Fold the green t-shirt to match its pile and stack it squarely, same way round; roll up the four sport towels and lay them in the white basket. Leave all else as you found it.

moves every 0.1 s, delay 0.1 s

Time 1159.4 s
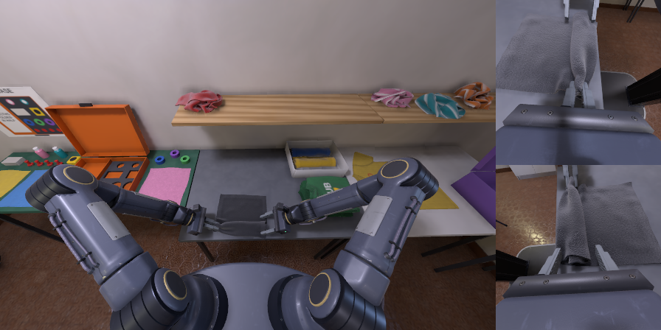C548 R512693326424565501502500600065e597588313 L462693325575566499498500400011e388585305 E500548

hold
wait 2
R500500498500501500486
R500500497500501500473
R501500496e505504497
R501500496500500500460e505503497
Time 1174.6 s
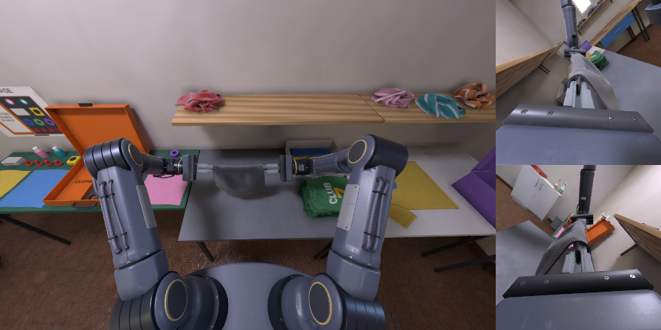C548 R511640367400507501495426567009e572573318 L461640368600506499495575434008e416576319 E500548

hold
hold
hold
hold
hold
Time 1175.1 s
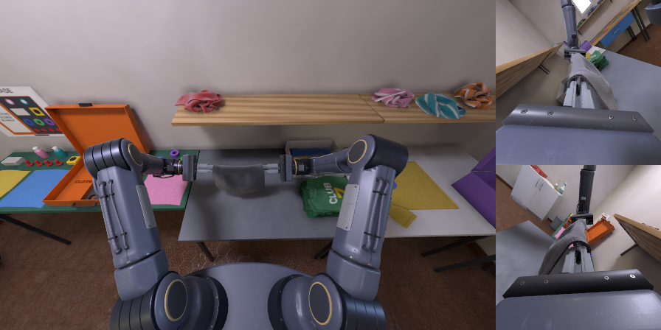C548 R511640367400507501495426567009e572573318 L461640368600507499495575434008e416576319 E500548

hold
hold
hold
hold
hold
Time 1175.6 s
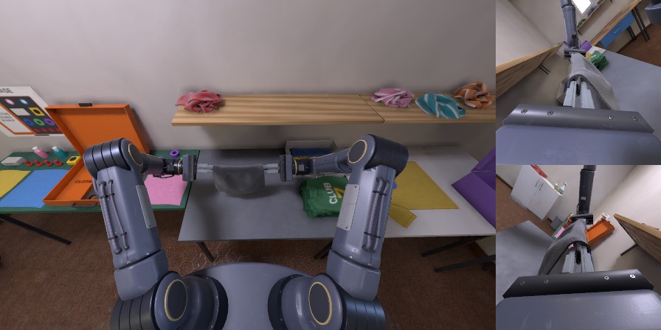C548 R511640367400507501495426567009e572573318 L461640368600507499495575434008e416576319 E500548

hold
hold
hold
hold
hold
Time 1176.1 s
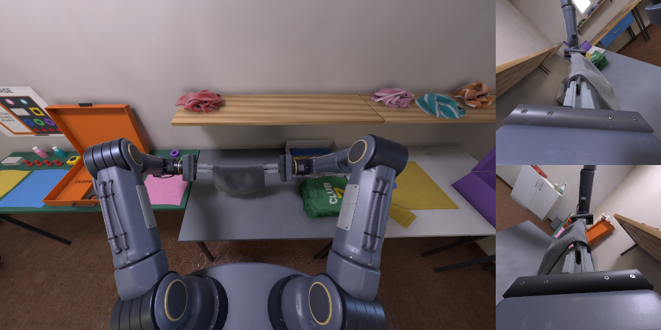C548 R511640367400507501495426567009e572573318 L461640368600507499495575434008e416576319 E500548

hold
hold
hold
hold
hold
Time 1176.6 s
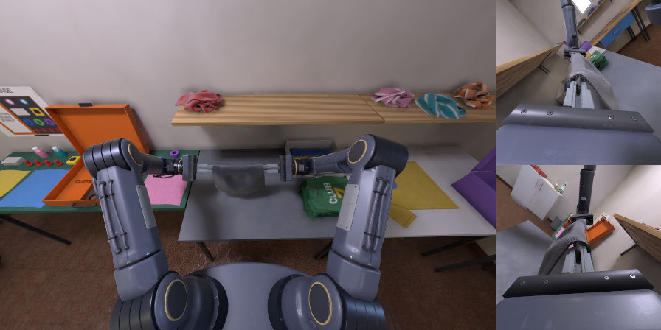C548 R511640367400507501495426567009e572573318 L461640368600507499495575434008e416576319 E500548

hold
hold
hold
hold
hold
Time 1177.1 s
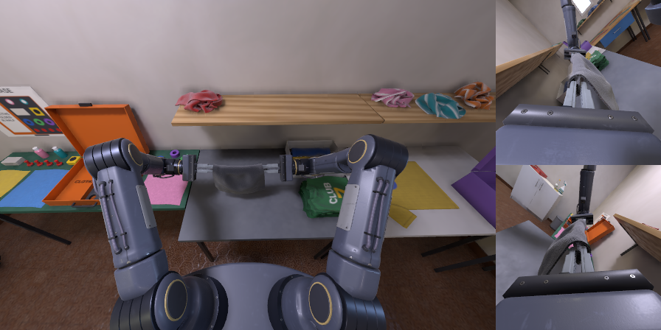C548 R511640367400507501495426567009e572573318 L461640368600507499495575434008e416576319 E500548

R501502498499500500500 L500502498499500501500
R501516493497500499500 L501515492496500503500
R500532485494500496500 L502531484493500505500
R500543474492501493500 L502543474492500507500
R501545465491501490500 L501546466491499510500
R502546459489502487500e492502504 L501547459490498513500
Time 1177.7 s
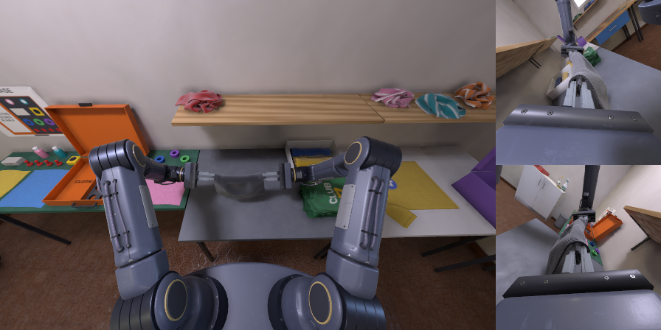C548 R511652361401513501492431572009e572577320 L461652362599513499490569428008e416578321 E500548

R502545458488502486500 L502544458489497514500e510499503
R502543458488503485500 L501542458488497516500
R502540461487504484500 L501539461487496516500
R502533465487505484500 L501533465487495516500
R501529469487505485500 L500530469487495515500
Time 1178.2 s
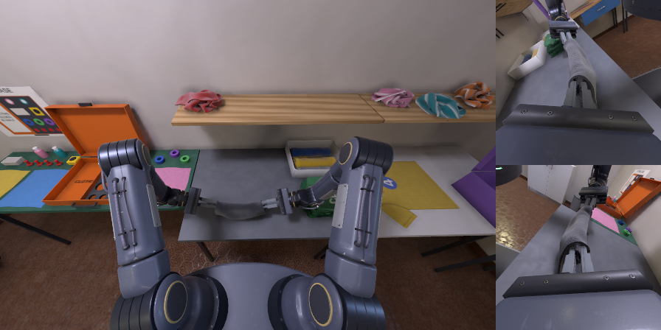C548 R511677338408540501482455587009e567577322 L462677338591541499479545413008e422577323 E500548

R501524475488505486500 L500525475489494514500
R501521480489506486500 L500521480490494514500
R501515486491506487500 L500515486491494513500
R502511491493505490500 L500511491492495510500
R501506496496503494500 L500506495495497506500
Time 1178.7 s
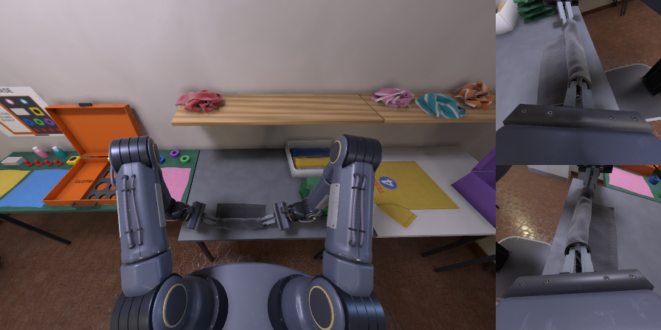C548 R512688328420560501483476596009e562575323 L462688328580560499481524405008e427576323 E500548

hold
hold
hold
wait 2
L492499499500500500507
L485498499
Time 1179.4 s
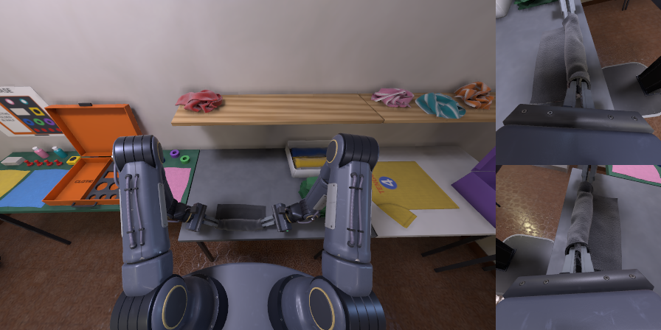C548 R512690327423564501484480597009e560574323 L462690327577564499482520404008e429575323 E500548

L481497500500500501500
L480496500500500501507
L482493500
L484491500500500500512
L486489499
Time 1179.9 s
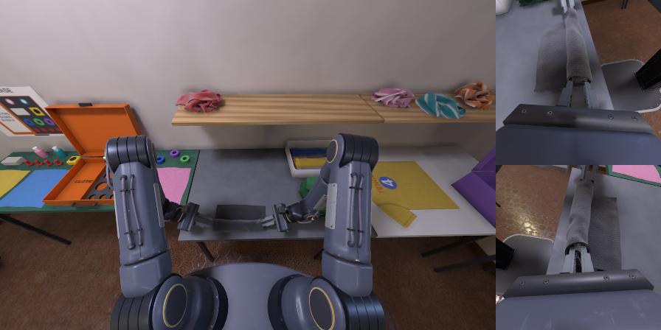C548 R512690327423564501484480597009e560574323 L453688327576565499482519404021e426574322 E500548

L489488499
L494491499
hold
hold
hold
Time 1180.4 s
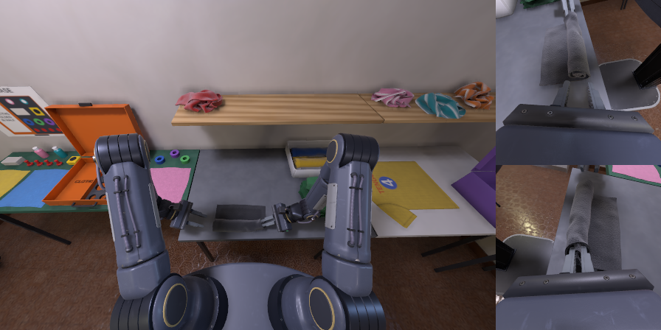C548 R512690327423564501484480597009e560574323 L448684327576565499482519404033e424571319 E500548

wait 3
L499498499508507500503
L498496499518515500506
L497495499528523499500e492496495
L497494498534528499509
L497494499537531500500
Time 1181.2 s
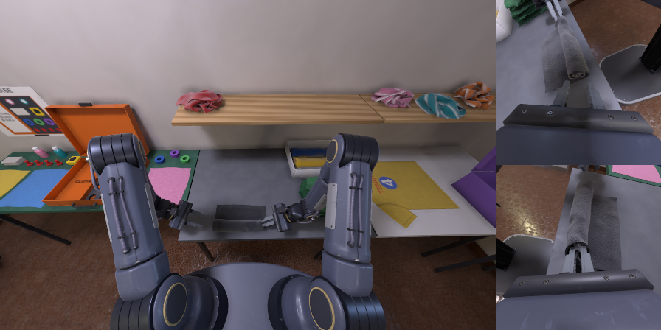C548 R512690327423564500484480597009e560574323 L447683327577564499463542417035e422570318 E500548

L497494499538532500504
L498495499539533499500
L499495498539533499504
L500496499539532500500
L501496499538531500503
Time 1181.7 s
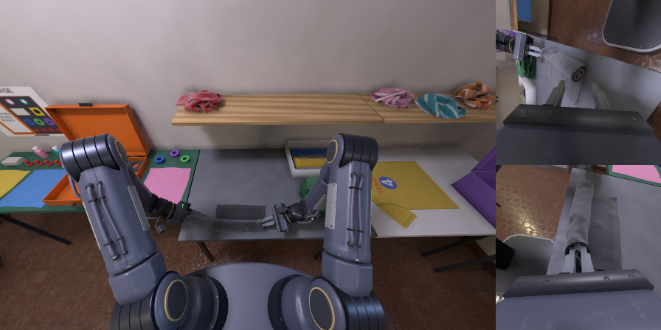C548 R512690327423564500484480597009e560574323 L446680327577564499436577495050e414567312 E500548

L501497499538532500500
L501497498538532499504
L502497499538532499500
L502498499538532500503
L503498499538532500500
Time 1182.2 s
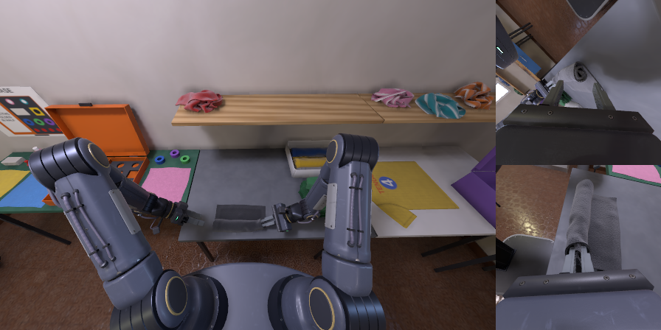C548 R512690327423564500484480597009e560574323 L447679327577564499465543583060e405566305 E500548

L503498499538532499503
L503498499539533499500
L502499499539532500503
L503499499539532500500
L503499499538531499503
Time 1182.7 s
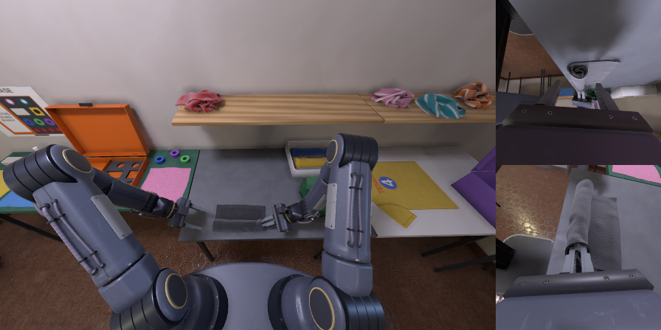C548 R512690327423564500484480597009e560574323 L448678327577564499518481596066e400567301 E500548

L503499499538532499500
L504499498539533500503
L504499499538532500500
L504499499538531500500
L505499499538531500500
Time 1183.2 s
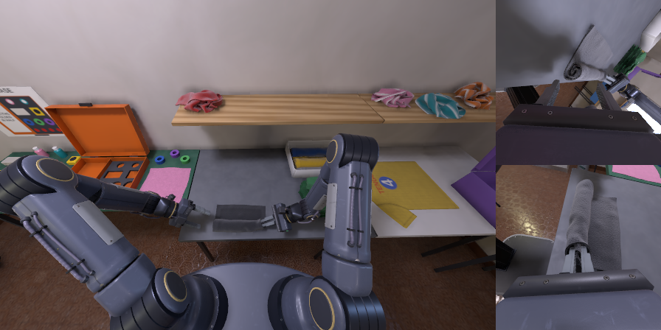C548 R512690327423564500484480597009e560574323 L449678327577564499562426527072e391570295 E500548

L505499499538532499503
L505500499538532499500
L506501499538531500500
L507501499538531500500
L508501499538532500500
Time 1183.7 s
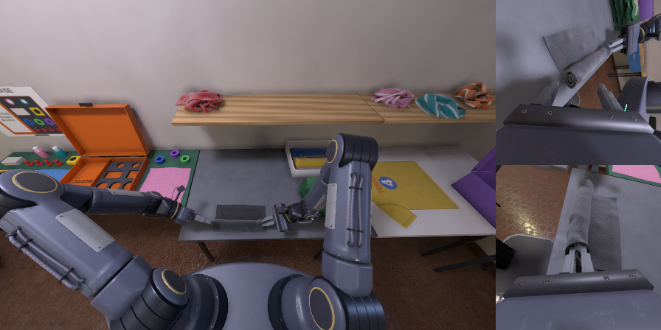C548 R512690327423564500484480597009e560574323 L452679327577564499550439438075e383576291 E500548

L509503499538532499500
L511505499537531499503
L510506499531525499500
L507505499522517499500
L504502499512509499500
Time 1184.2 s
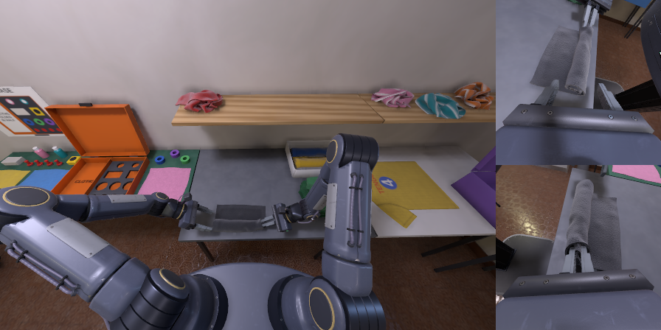C548 R512690327423564500484480597009e560574323 L457681326577563499506490401075e377584289 E500548

hold
hold
hold
hold
hold
L502503498500500500497
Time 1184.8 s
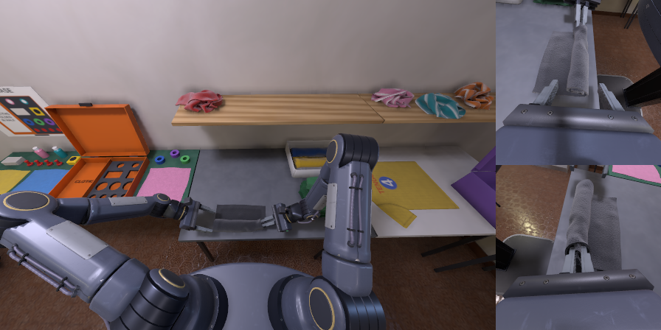C548 R512690327423564500484480597009e560574323 L458681326578563499498500400078e376587288 E500548

L505507497500500499492
L507510497499500498500
L507513498499500498497
L507514499
L507515499500500499500
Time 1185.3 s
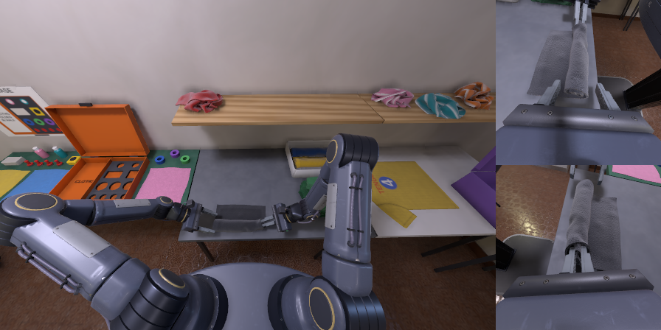C548 R512690327423564501484480597009e560574323 L460687326579561498498499400069e375594292 E500548

L506512498
L504508499
L502504499
hold
hold
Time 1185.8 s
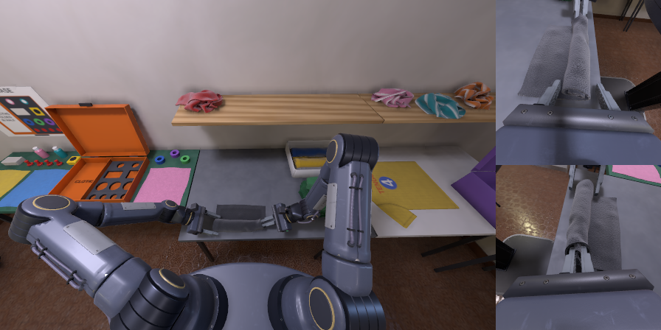C548 R512690327423564501484480597009e560574323 L463692325580560498498499400069e374599293 E500548

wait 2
L500499500501500500486
L500498501501500501473
L500498501
L500498500500500500461
L501497500
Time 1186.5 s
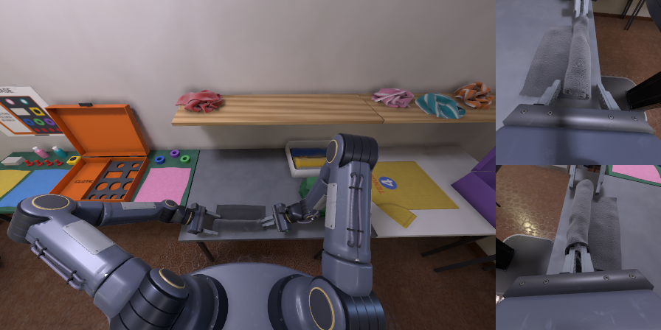C548 R512690327423564500484480597009e560574323 L462691326579561499498500400069e374598293 E500548

L501497500500500500461
L501497500
L500497500
hold
hold
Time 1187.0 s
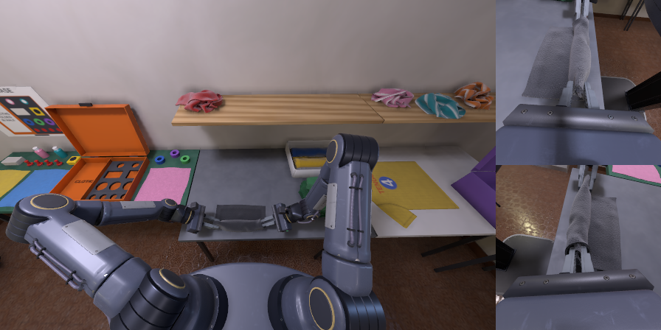C548 R512690327423564500484480597009e560574323 L462690326580561499498500400020e375597293 E500548

L501500499500500500497
L501499499
hold
hold
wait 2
R508499499500500500510
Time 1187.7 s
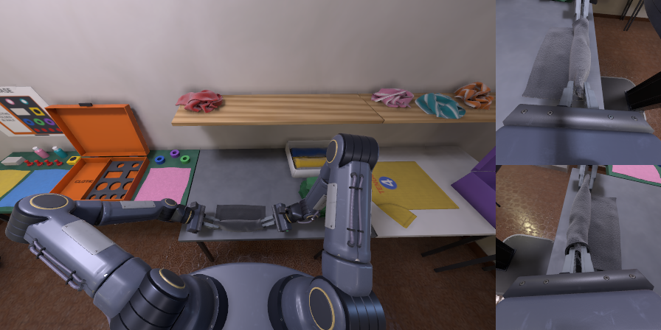C548 R512690327423564500484480597009e560574323 L462690326580560498498500400018e375597293 E500548

R516498499500500500507
R519497499
R520496499499500499505
R519494499
R517492499500500500517
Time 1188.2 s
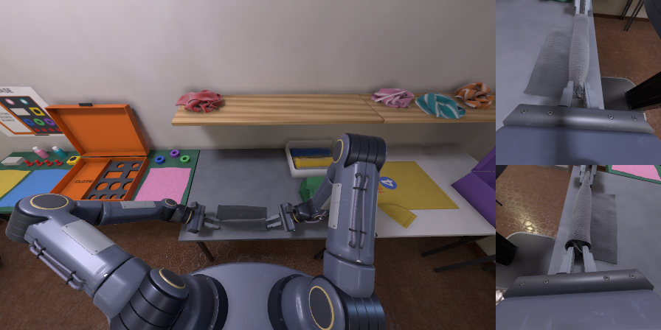C548 R521688327424564500484481597016e564572321 L462690326580560498498500400018e375597293 E500548

R514489499
R512488499
R507492499
hold
hold
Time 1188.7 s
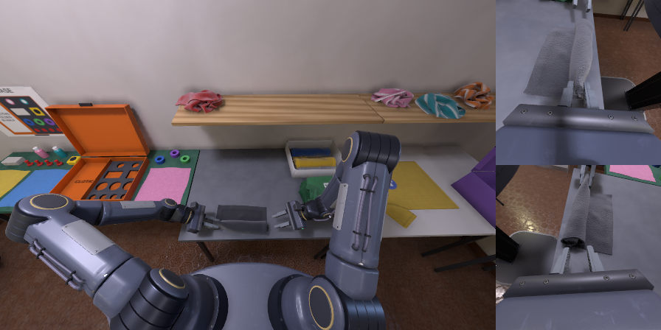C548 R526684327423564500484481597033e566569318 L462690326580560498498500400018e375597293 E500548

hold
R501498500508494500503
R502496500518486500506
R504495499527478500500
R504494499535471500504e509495493
R504494500538469500500
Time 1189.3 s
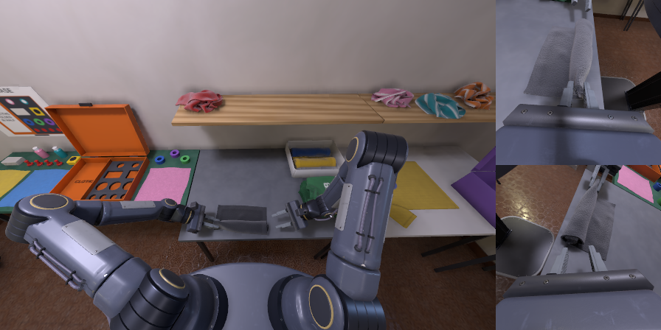C548 R527683327423564501466458584039e568568316 L462690326580560498498500400018e375597293 E500548

R503494500538469500504
R503495499538469500500
R502495499538469500503
R501496499538468499500
R500497499539468499503
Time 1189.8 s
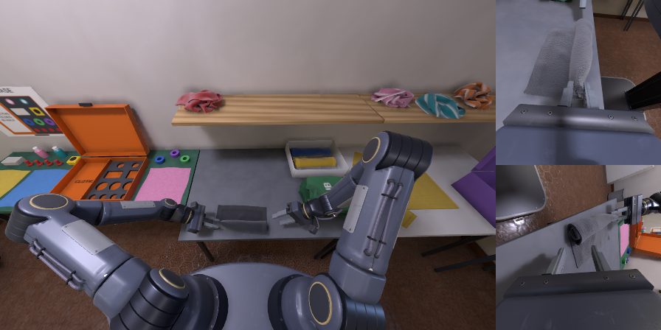C548 R528680327423564502436423508050e575565311 L462690326580560498498500400018e375597293 E500548

R499497499538468500500
R499497499538468500504
R498497499538468500500
R498498499539467499503
R498498499538468499500
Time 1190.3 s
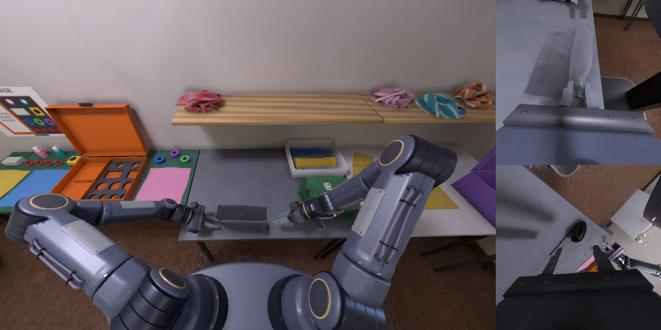C548 R527679327423564501462457418060e584566306 L462690326580560498498500400018e375597293 E500548

R498498499539468500503
R499499499539468500500
R498499498538468500503
R497499498538467500500
R497499499538467499503
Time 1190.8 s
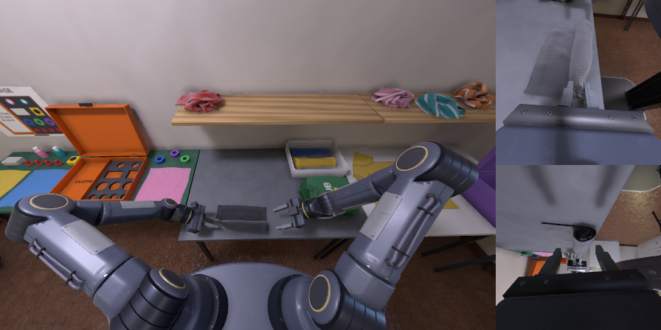C548 R526678327423564502519526405066e592568303 L462690326580560498498500400018e375597293 E500548

R497499499539468499500
R497499499538468500503
R497499499538468500500
R497499499538468499500
R496500498539468499500
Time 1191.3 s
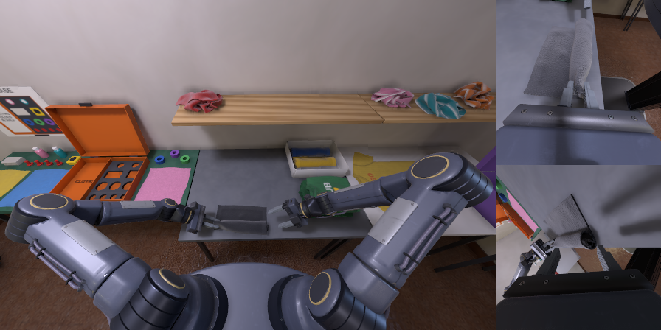C548 R524678327423564502561574471072e600573299 L462690326580560498498500400018e375597293 E500548

R496500498538468500500
R495500498537468500500
R494500499537469499503
R493501498539468499500
R493502498538468500500
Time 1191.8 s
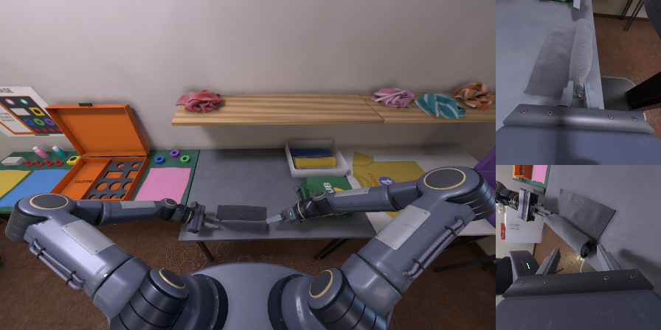C548 R521678326424565502552560560072e608581296 L462690326580560498498500400018e375597293 E500548

R492504498538468500500
R491505498537470501500
R491505498530475501500
R493505498522482501500
R496503499511491500500
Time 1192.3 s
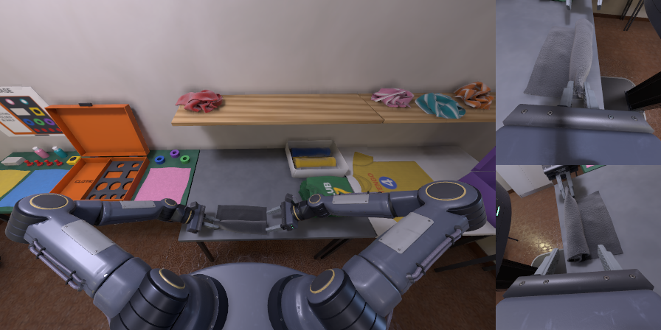C548 R517681326422563502507506600075e613592296 L462690326580560498498500400018e374597293 E500548

R499501499504497500500
hold
R500499499
hold
hold
hold
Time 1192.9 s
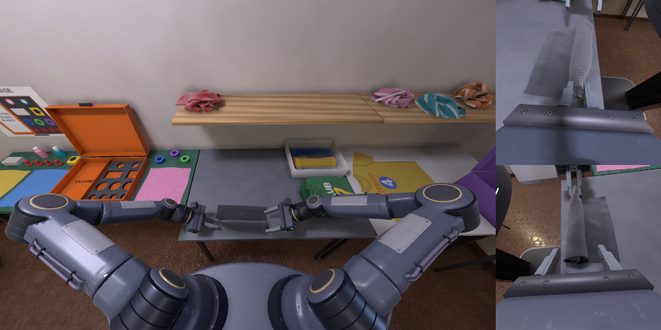C548 R516681326422563502502500600075e614593296 L462690326580560498498500400018e375597293 E500548

R500499499
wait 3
R498502497
R497506495500500501497
R496510494500500502500
R495513495500500503500
R494515496
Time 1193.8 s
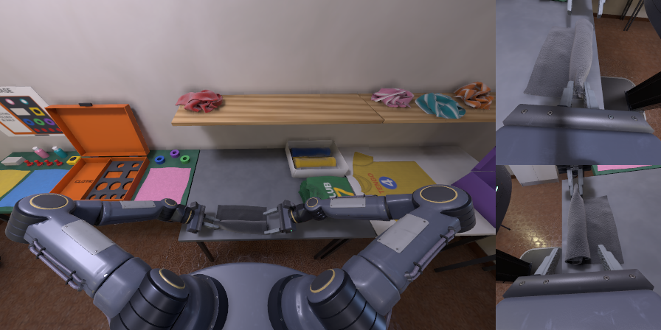C548 R515684324421562502502500600075e614596297 L462690326580560498498500400018e375597293 E500548

R495515497
R495512497
R497509498
R499505499
hold
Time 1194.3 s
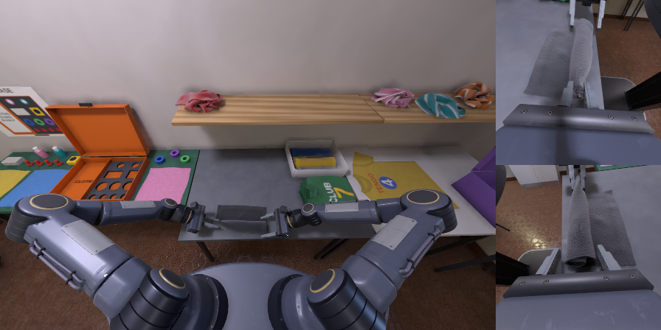C548 R512692323420560502502500600072e615605300 L462690326580561498498500400018e375597293 E500548

hold
R499498500499500500487
R499498501499501500472
R500498501
R501497500500500500468
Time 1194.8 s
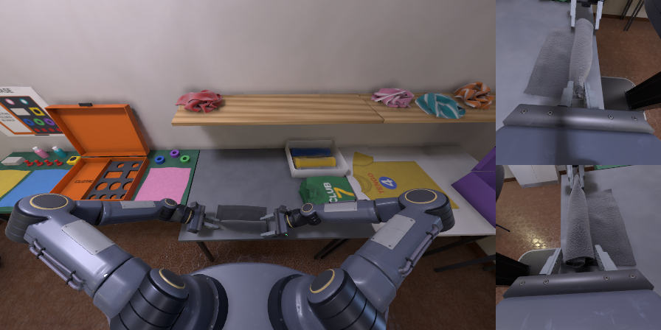C548 R512691323420560502503501600048e614605300 L462690326580560498498500400018e375597293 E500548

R500497500
R500498500501500500490
R500498501501500500490
R501497500
R500498500500500500497
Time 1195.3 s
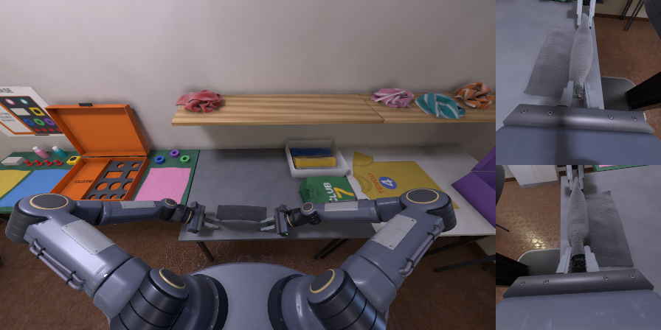C548 R512690324420560502502500600022e614604300 L462690326580560498498500400018e375597293 E500548

hold
R500500500500500500496
hold
hold
R500499499
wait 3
R500499501497502500500 L500499500497498500500
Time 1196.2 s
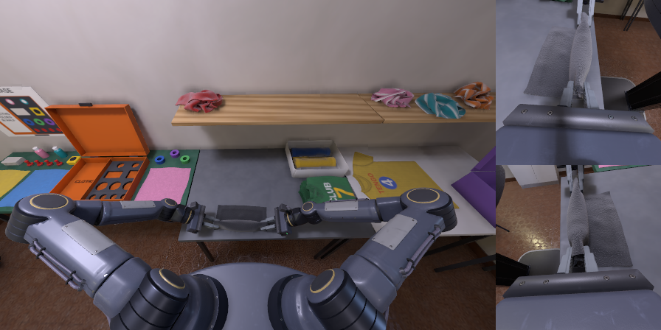C548 R512690324420560502502500600019e614603300 L462690326580560498498500400018e375597293 E500548

R500499502494505501500 L500499501494496500500
R500499503490507501500 L500498502491493500500
R501499503487509501500 L499498503488491499500
R501498504487510501500 L499498503486490499500
R500498504487511501500 L500498503486490499500
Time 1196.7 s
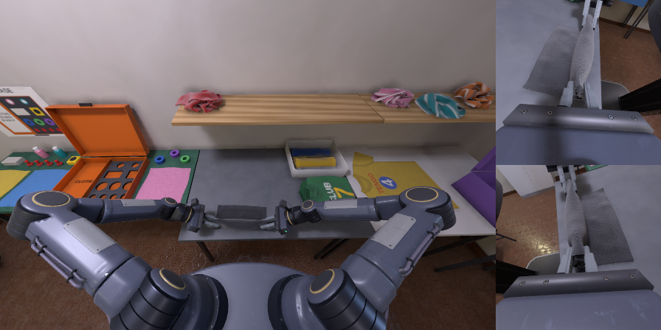C548 R512689326420559501514517598019e613603301 L462689328580560498510484402018e376595295 E500548

R500498504486511501500 L500498504486490500500e508493509
R500499503486510501500 L499499503486491500500e508493509
R500499504486510501500 L500498503486491499500
R500498504486510501500 L500498503486490499497
R501498504486510501500 L500498504486490499496
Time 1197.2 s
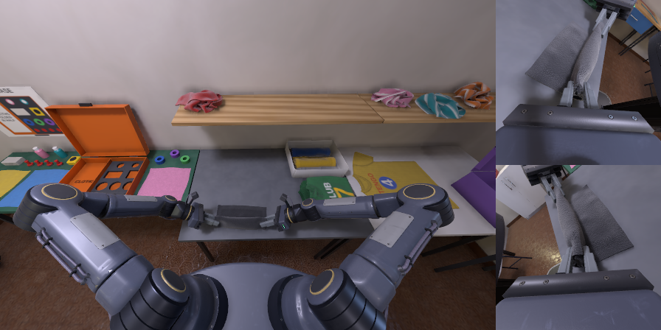C548 R512689328419558502532542585019e611601303 L462689330581558497526459413018e380593299 E500548

R501499503487510501500 L499499503487490500508
R500499503487511501500e495495504 L500499503486490500500
R500499503486510501500 L500499503486490500500
R501499504486509501500 L499499504486491500500
R501498504486510501500 L499498504486490500500
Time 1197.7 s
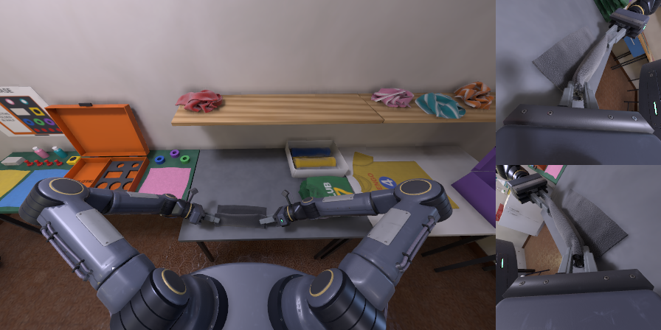C548 R512688330418557503544560567018e609599305 L462688332582557497539440430017e382591301 E500548

R501499503486510501497 L499498504486490500500
R500499503486510501496 L499499503486490500500
R500499503486510500508 L500499503486490500500
R501499503486510500500 L500499503486491500500
R501499503486510501500 L499499503486490500500
